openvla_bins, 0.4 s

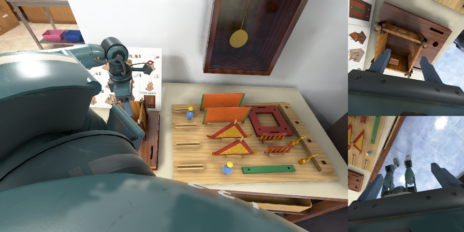R 375 94 151, 0 66 75, 66 56 -50, 110. L -163 -41 614, 0 65 76, 13 75 -65, 69. Base. Head 49 49. Camera 630, 0 -66 -75

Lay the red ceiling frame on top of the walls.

128 128 128 128 128 128 255 131 121 127 128 125 125 161 128 128 128 128 128
